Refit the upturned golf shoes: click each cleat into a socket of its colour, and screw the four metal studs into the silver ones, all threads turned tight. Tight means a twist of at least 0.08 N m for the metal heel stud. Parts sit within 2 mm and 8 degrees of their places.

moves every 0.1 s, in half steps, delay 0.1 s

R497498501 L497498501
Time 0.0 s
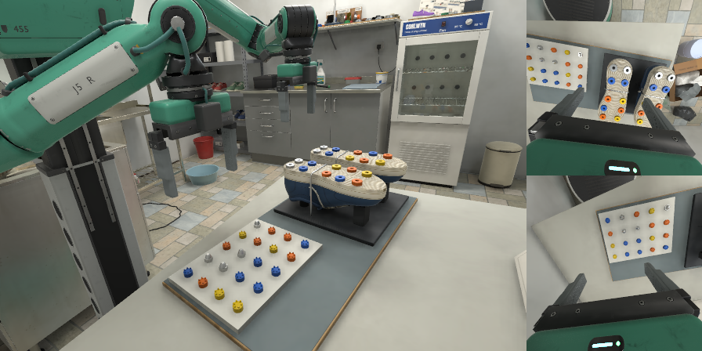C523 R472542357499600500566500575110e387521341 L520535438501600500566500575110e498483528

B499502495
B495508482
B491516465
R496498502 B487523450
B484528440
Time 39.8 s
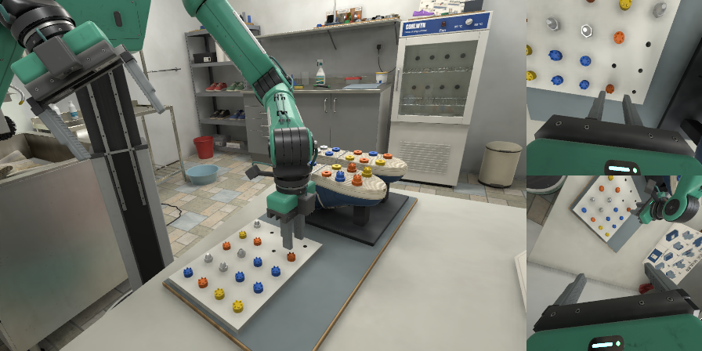C523 R449519349546588490586459529110e353527374 L509593381500600500565500576032e505519472

hold
hold
hold
hold
L497514501
L497530501
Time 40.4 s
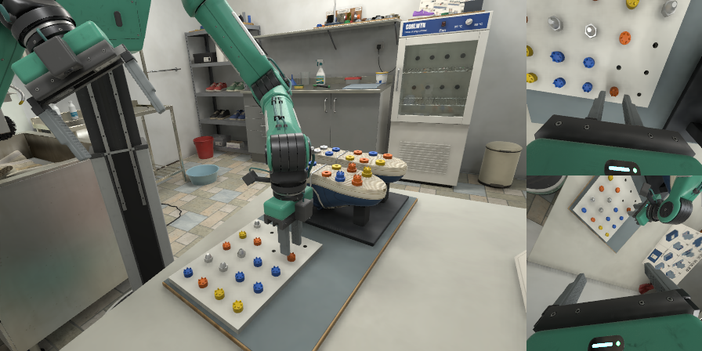C523 R449519349546588490586459529110e353527374 L508595380501600500565500576032e504520471

L497530501
L497522501
L497510501
hold
hold
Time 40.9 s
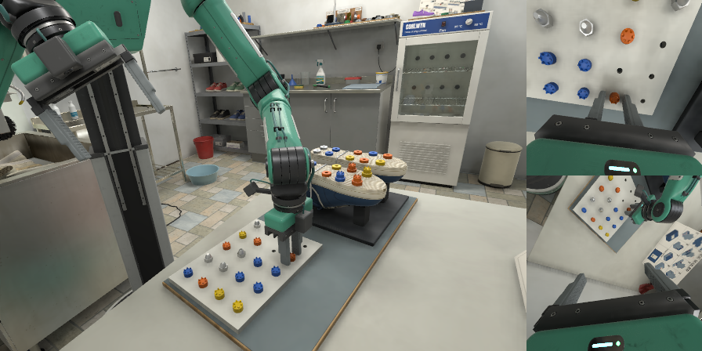C523 R449519349546588490586459529110e353527374 L507602380501600500565500576032e502521469

hold
hold
L499498502500500500468
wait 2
L497498501
L497490501
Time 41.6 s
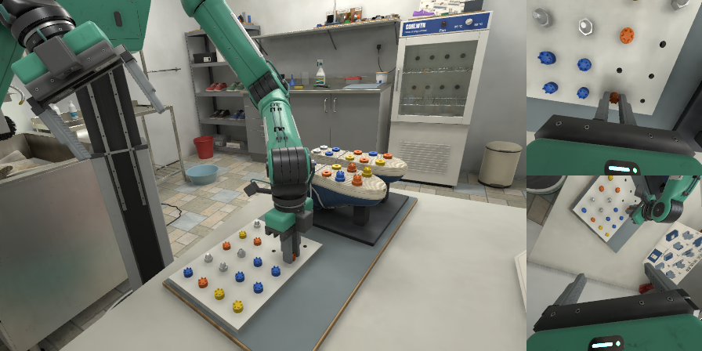C523 R449519349546588490586459529110e353527374 L508602380500600500565500576017e502521469

L497478501
L501458505
L506434513
L516416528e537474532
L527412544
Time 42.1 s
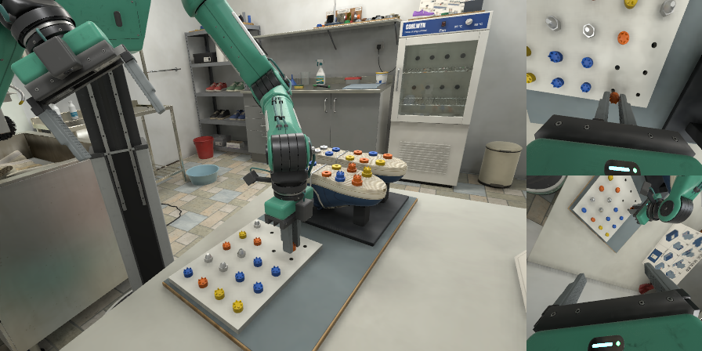C523 R449519349546588490586459529110e353527374 L508593381501600499565500576017e505519472

L534416559
L539418563
L542418566
L541418567
L543428571
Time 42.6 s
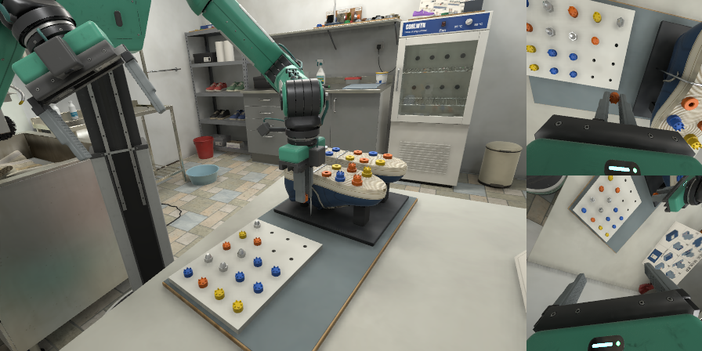C523 R450519349546588490586459529110e353527374 L518570396501600499565500576017e516509489

L548444579
L551462581
L548482579
L540494564
L527498544
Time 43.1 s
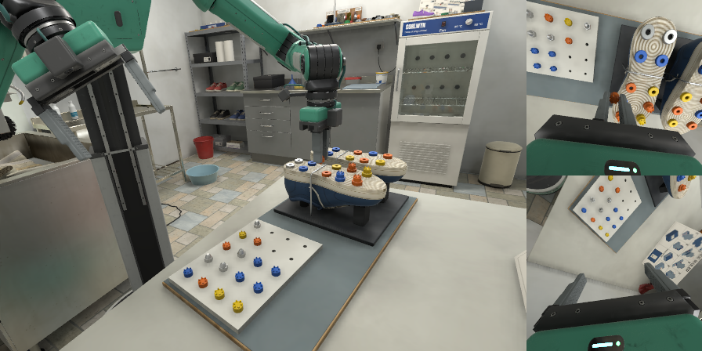C523 R449519349546588490586459529110e353527374 L531557416501600499565500576017e524492508

L514498523
L504498509
hold
hold
hold
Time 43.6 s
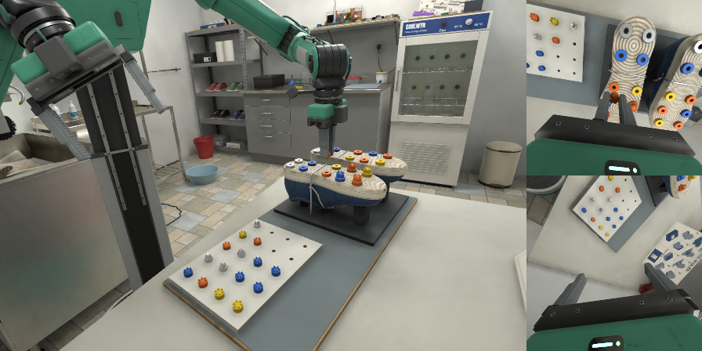C523 R449519349546588490586459529110e353527374 L536557423501600500565500576017e525487514

L497516501
L498534499
L498538499
L497534501
L497528501
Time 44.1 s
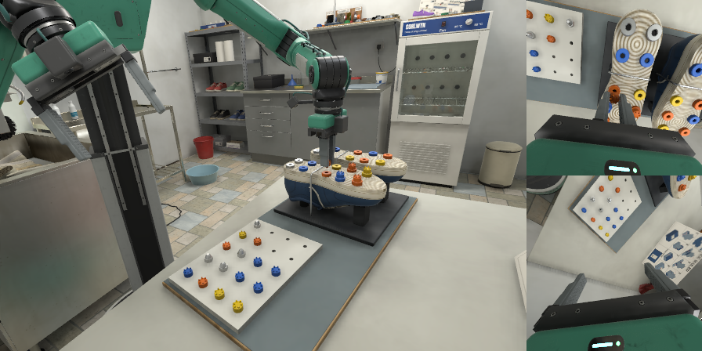C523 R449519349546588490586459529110e353527374 L536564422501600500565500576017e524490513

L497522501
L497524501
L497532501
L497526501
hold
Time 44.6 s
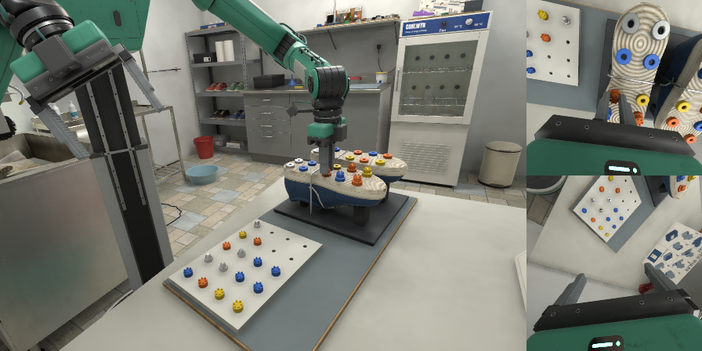C523 R449519349546588490586458530110e353526374 L536569423502600499565499576017e522493512

L497526501
hold
L497522501
L497508501
L497496501
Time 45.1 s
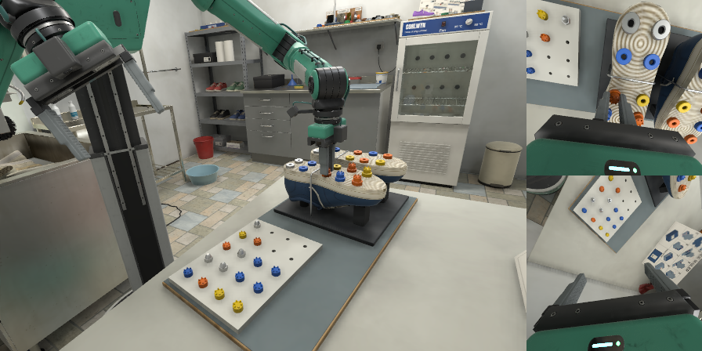C523 R449519349546588490586458529110e353526374 L536569422501600500565499576017e522493511

L497494501
hold
hold
hold
L497494501500500500515
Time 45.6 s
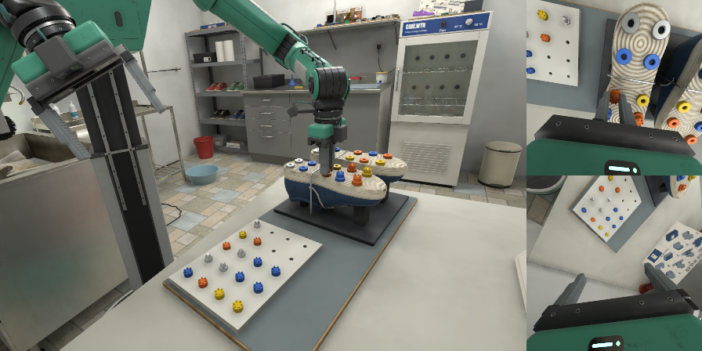C523 R449519349546588490586459529110e353527374 L536569422501600500565500576017e522493512

hold
hold
hold
L497496501
L497486501
L495474501
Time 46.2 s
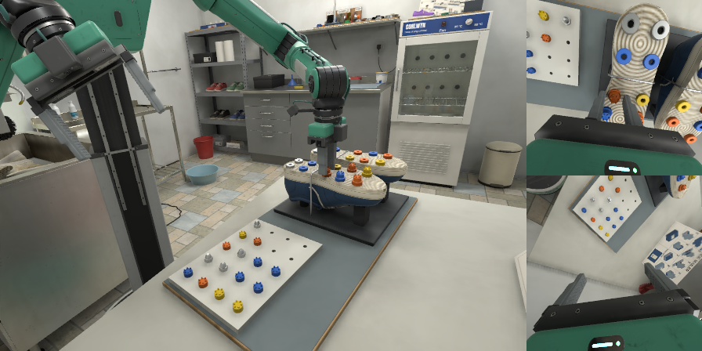C523 R449519349546588490586459529110e353527374 L536568422501600500565500576032e523492512

L482464498
L465458492
L439470481
L415490474
L403514471
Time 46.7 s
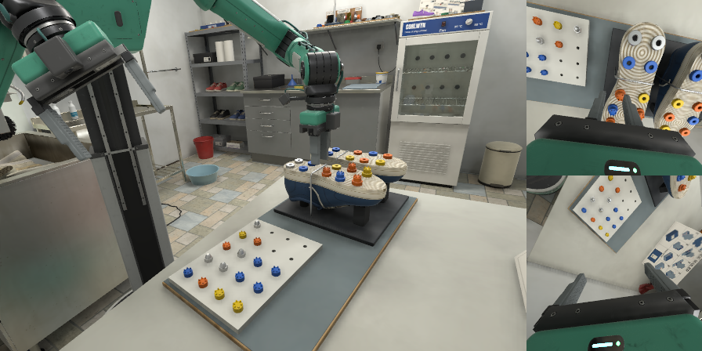C523 R449519349546588490586459529110e353527374 L529560420501600500565500576032e523491512

L405532472
L412550475
L419562476
L422566478
L422566478
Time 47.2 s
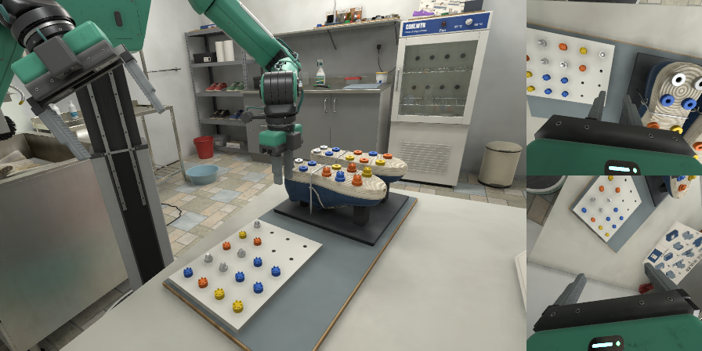C523 R449519349546588490586459529110e353527374 L505571413501600500565500576032e514506504

L423568476
L426566476
L429560478
L438552483
L456536487
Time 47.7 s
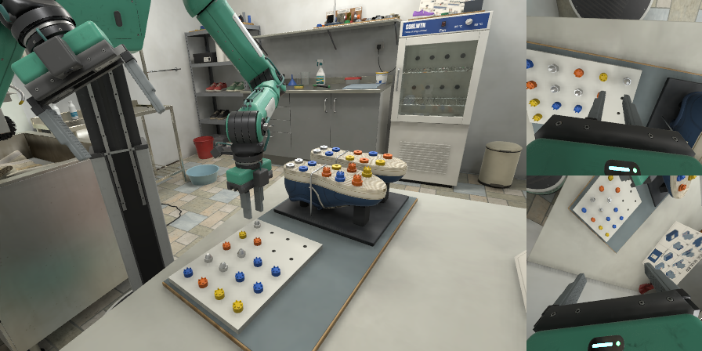C523 R449519349546588490586459529110e353527374 L485589406500600500565500576032e501519496

L473522495
L488510497
hold
L497498501
hold
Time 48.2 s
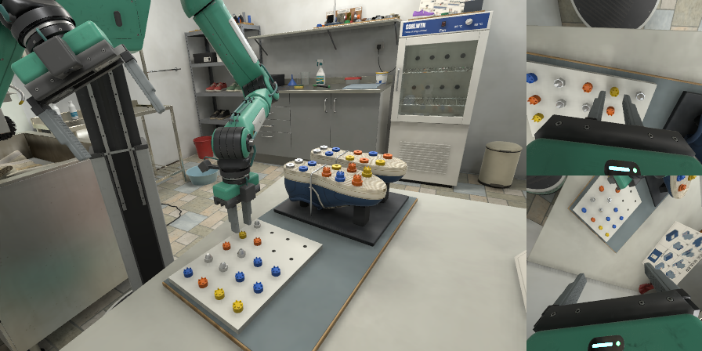C523 R449519349546588490586459529110e353527374 L479595404500600500565500576032e496523494

L499500502
L499514502
L497528501
L497528501
L497520501
L499510502
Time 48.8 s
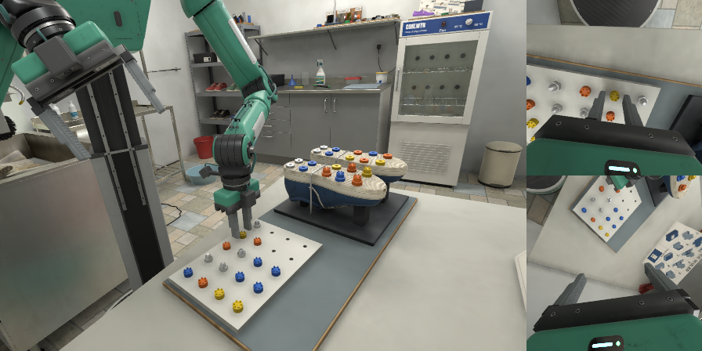C523 R449519349546588490586459529110e353527374 L479599404500600500565500576032e494524493

hold
hold
L499498502500500500468
hold
hold
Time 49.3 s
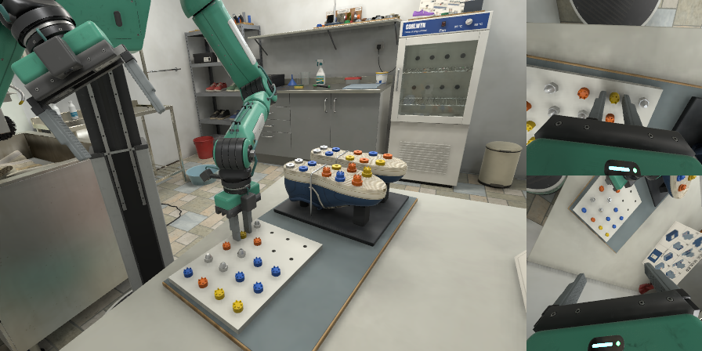C523 R449519349546588490586459529110e353527374 L479601405500600500565500576020e494524493

hold
L498496499
L498486499e509496496
L499472502
L506450506
L515430509
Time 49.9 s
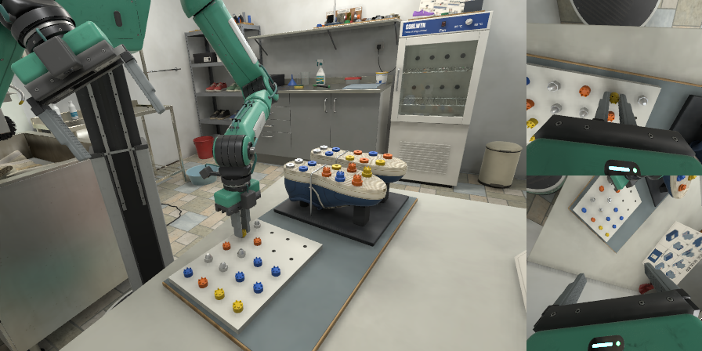C523 R449519349546588490586459529110e353527374 L479598404500600500565500576017e496523493

L536418517
L554418526
L566420531
L567424532
L569424533
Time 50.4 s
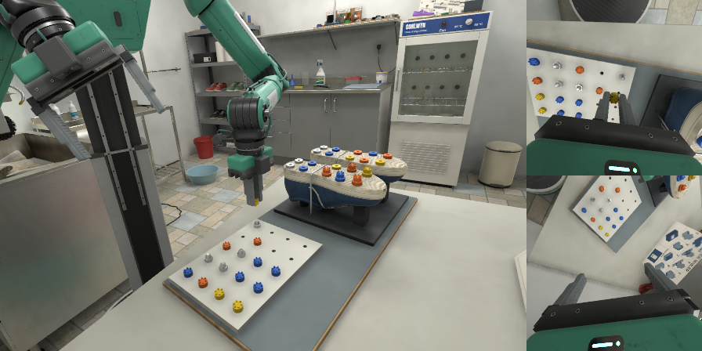C523 R449519349546588490586459529110e353527374 L490578409500600499565500576017e506514500

L569426533
L572434535
L581442536
L588460540
L592478542
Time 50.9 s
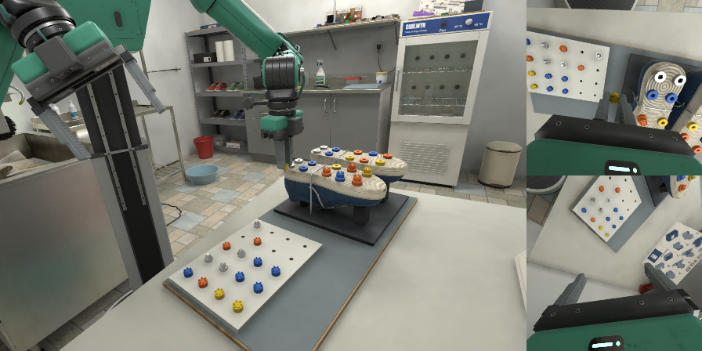C523 R449519349546588490586459529110e353527374 L508561417500600499565500576017e519498510

L595490544e531432533
L596496542
L586498539
L575498534
L553496525
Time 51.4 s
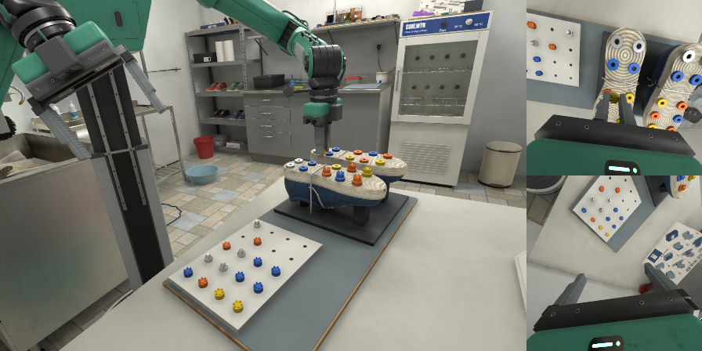C523 R450519349546588490586459529110e353527374 L536557429500600500565500576017e526481519

L533496515
L514498508
hold
hold
hold
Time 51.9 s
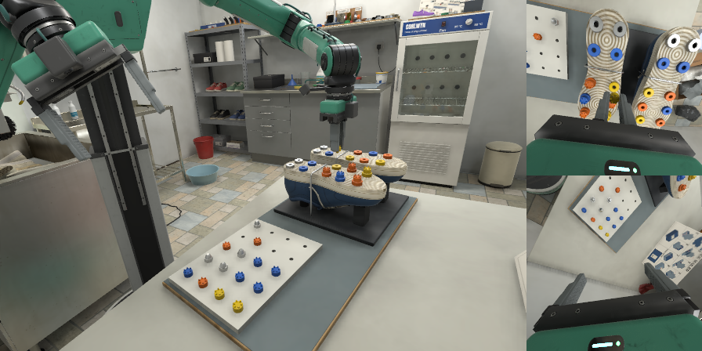C523 R449519349546588490586459529110e353527374 L545557433501600500565500576017e528476521

L497516501
L496536500
L496540500
L497534501
L497526501
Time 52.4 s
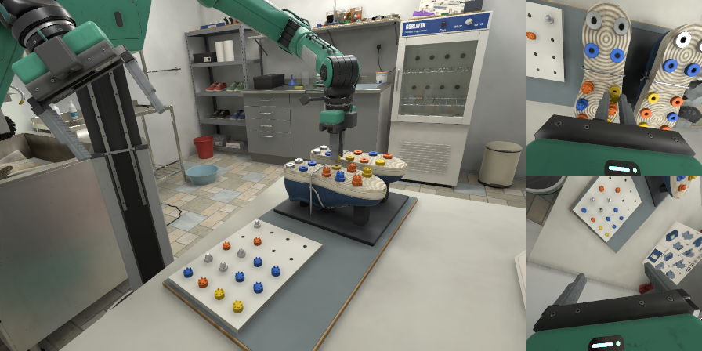C523 R449519349546588490586459529110e353527374 L545564433500600500565500576017e526481520

L497522501
L497524501
L497530501
L497528501
L497528501
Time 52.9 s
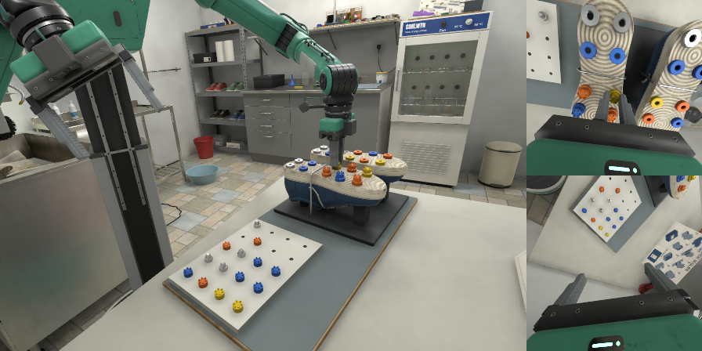C523 R449519349546588490586458530110e353526374 L545568433502600500565499576017e524484519

hold
hold
L497510501
L497496501
L497494501
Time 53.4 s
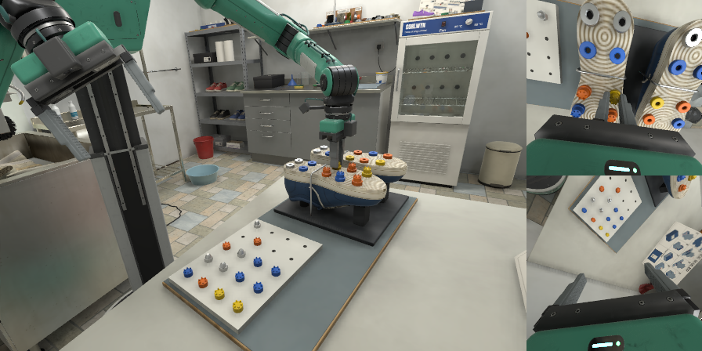C523 R449520349546588490586459529110e353527374 L545569433501600500565499576017e524485518

hold
hold
hold
L497494501500500500515
hold
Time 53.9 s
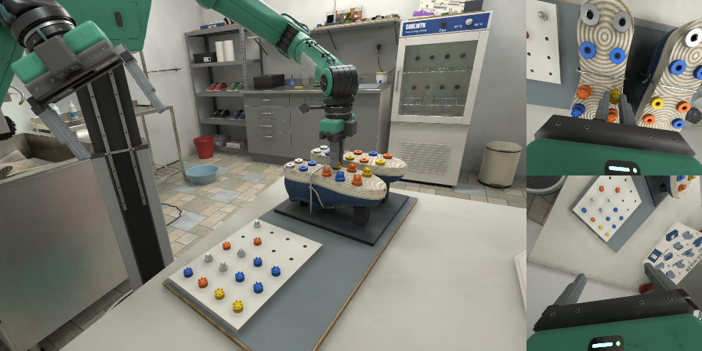C523 R449519349546588490586459529110e353527374 L545569433501600500565499576017e525484519

hold
hold
L497496501
L497486501
L494472499
L483462490
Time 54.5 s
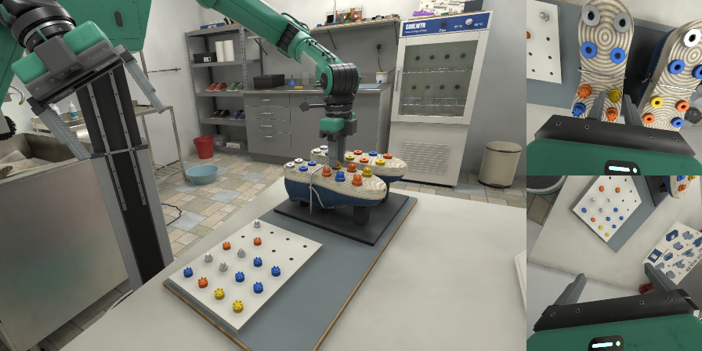C523 R449519349546588490586459529110e353527374 L545567433501600500565499576032e525483519

L468458476
L448470452
L429488433
L420500423
L420506423
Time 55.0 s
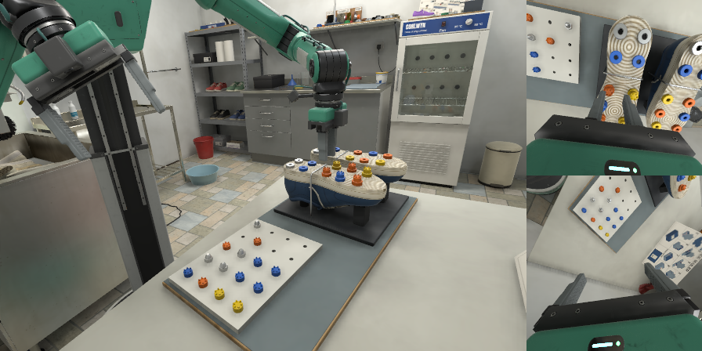C523 R449519349546588490586459529110e353527374 L535560423501600500565500576032e525488514

L423520427
L423538430
L430552434
L432560435
L433564438
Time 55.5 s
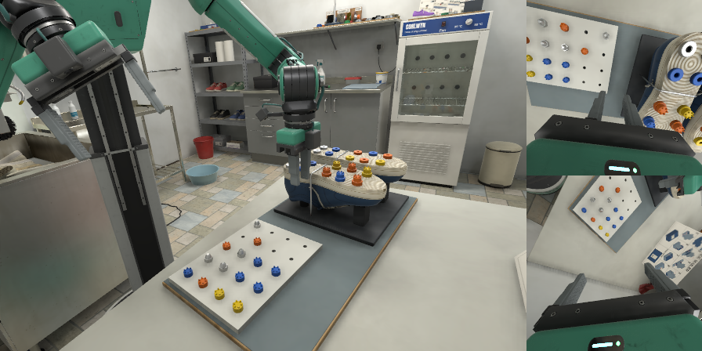C523 R449519349546588490586459529110e353527374 L515568403500600500565500576032e517507496

L434564439
L434564439
L434564439498500499500
L439556442
L446550450
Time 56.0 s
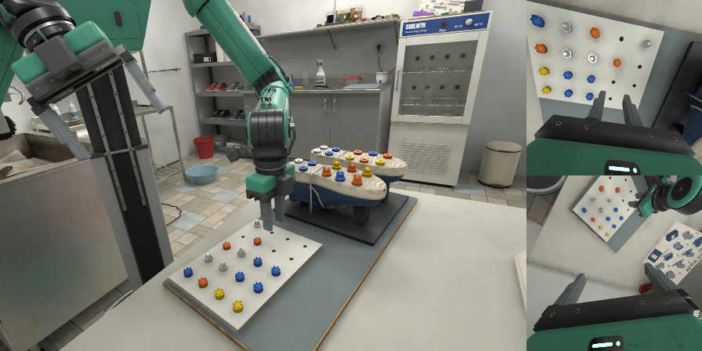C523 R449519349546588490586459529110e353527374 L498586386500600500565500576032e504520478

L461536464
L476520481
L489508491
hold
hold
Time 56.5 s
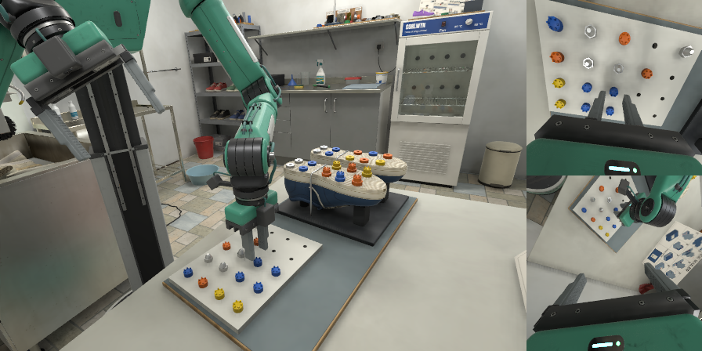C523 R449519349546588490586459529110e353527374 L489595378501600500565500576032e496524469

hold
L497514501
L497528501
L497530501
L497522501
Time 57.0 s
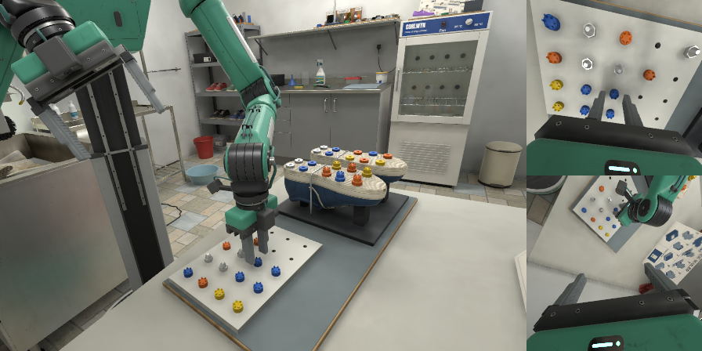C523 R449519349546588490586459529110e353527374 L489598378500600500565500576032e495525468

L499510502
hold
L499498502
hold
L497498501500500500468
hold
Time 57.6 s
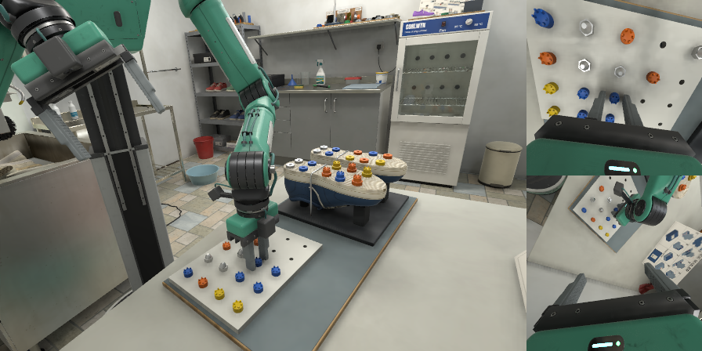C523 R449519349546588490586459529110e353527374 L489602378501600500565500576032e495525468

hold
L499498502
L499496502
L499486502
L501470503
L505446510
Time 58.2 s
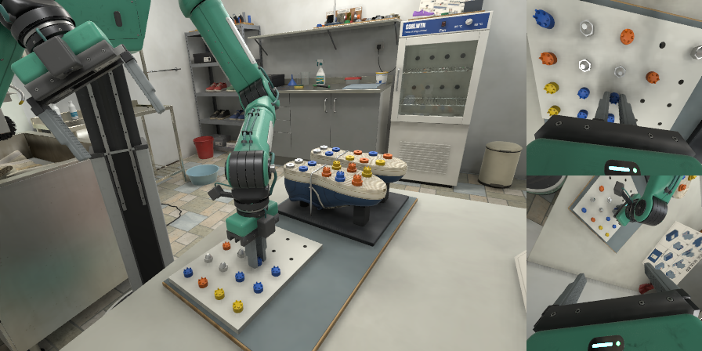C523 R449519349546588490586459529110e353527374 L489601378500600500565500576017e495525468

L511426523
L523422547e541476544
L536426567
L542430577
L543432580
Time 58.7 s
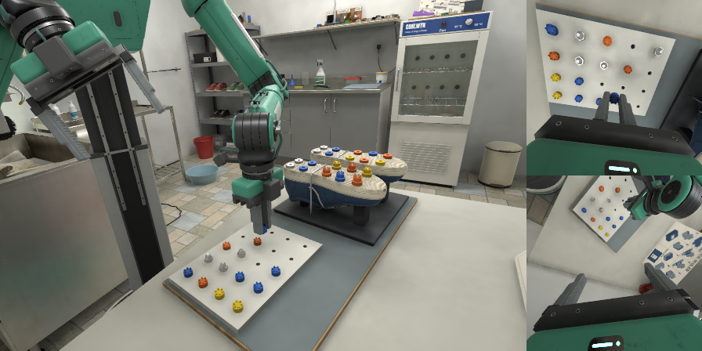C523 R449519349546588490586458529110e353527374 L494583387501600499565500576017e503520479

L545434579
L545434579
L543436580
L543440580
L547452585
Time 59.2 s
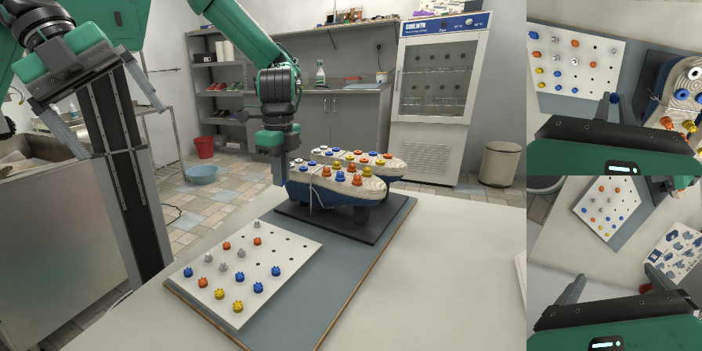C523 R449519349546588490586459529110e353527374 L507565408501600499565500576017e515507500

L549466589
L549480589
L544492578
L532496555
L519498535
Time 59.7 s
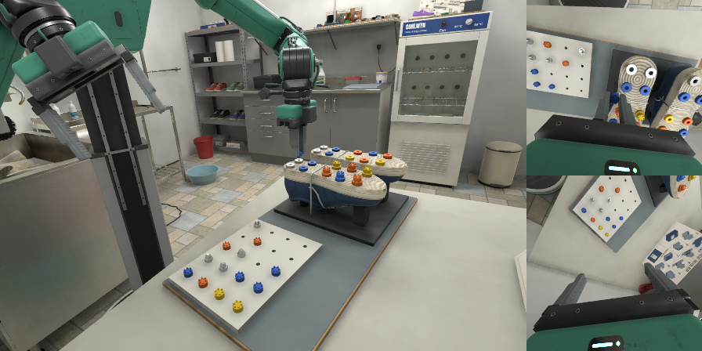C523 R450519349546588490586459529110e353527374 L518557428500600499565500576017e523484521

L507498516
hold
hold
hold
L495518501
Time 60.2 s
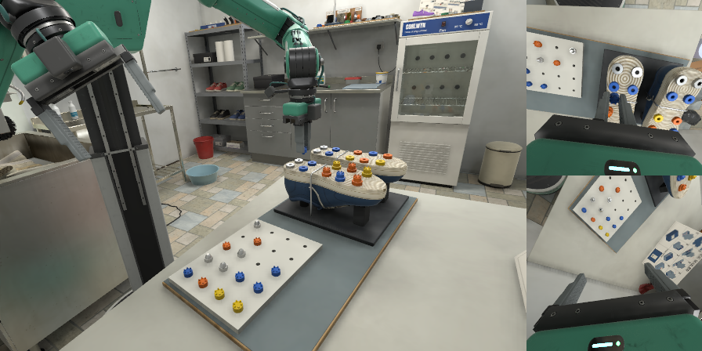C523 R449519349546588490586459529110e353527374 L522557434501600500565500576017e524479524

L495536501
L496538500
L498532499
L497526501
L497522501
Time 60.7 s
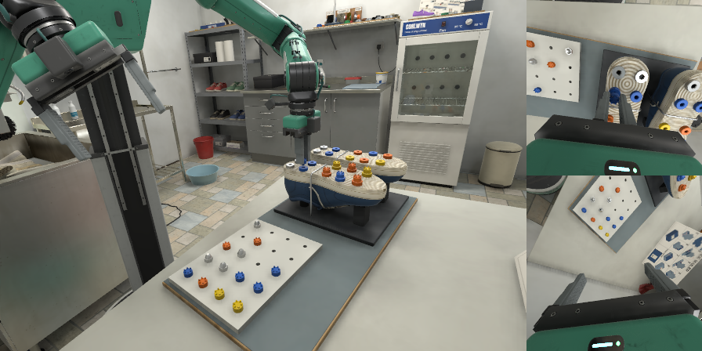C523 R449519349546588490586459529110e353527374 L522566434500600500565500576017e522484524

L497524501
L497530501
L497528501
hold
hold
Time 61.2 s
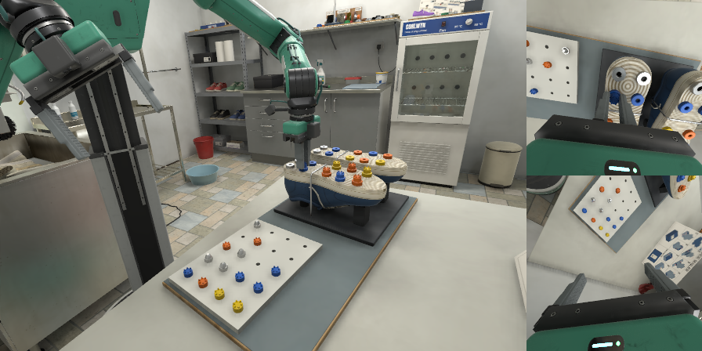C523 R449519349546588490586458529110e353526374 L522569435502600499565499576017e520487523

hold
L496510502
L496498502
L496494500
L496494500
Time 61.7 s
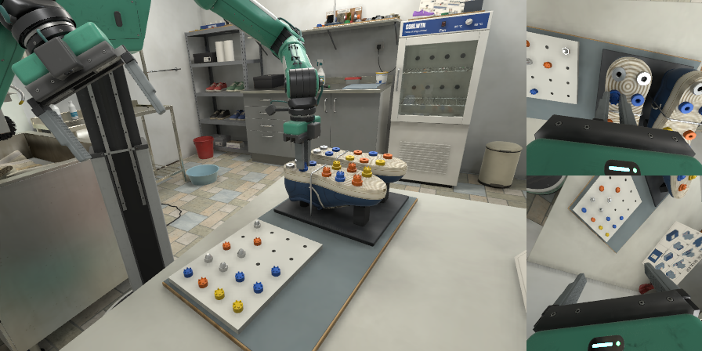C523 R450520349546588490586459529110e353527374 L522569435501600500565500576017e521486523

hold
hold
L496494500500500500515
hold
hold
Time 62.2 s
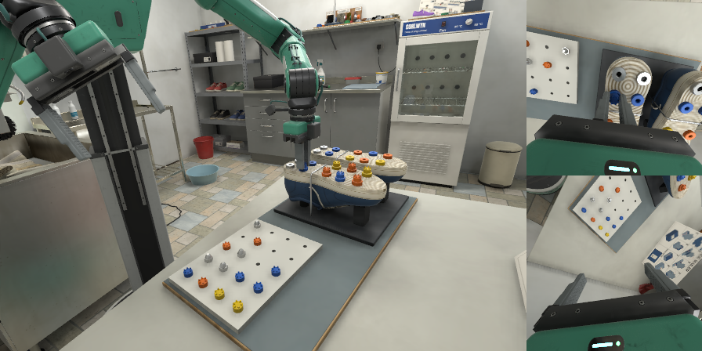C523 R450519349546588490586459529110e353527374 L522569434501600500565500576028e520486523

hold
L499496502
L499486502
L496472500
L491462485
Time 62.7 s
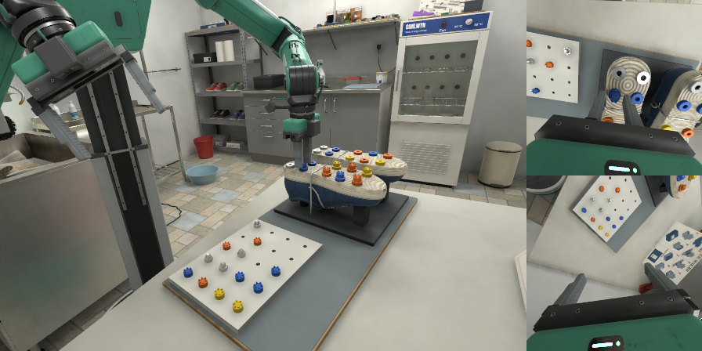C523 R449519349546588490586459529110e353527374 L522567434501600500565500576032e521485523

L482458463
L472474434
L462498409
L461522399
L463540403
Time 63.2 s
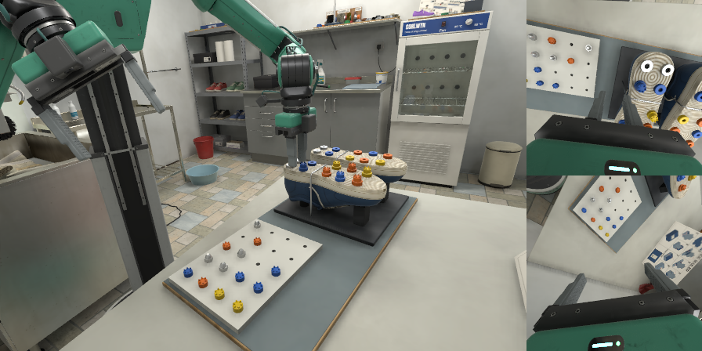C523 R449519349546588490586459529110e353527374 L516561418501600500565500576032e520495513

L462552409
L463558412
L466562414
L466562414
L466562414
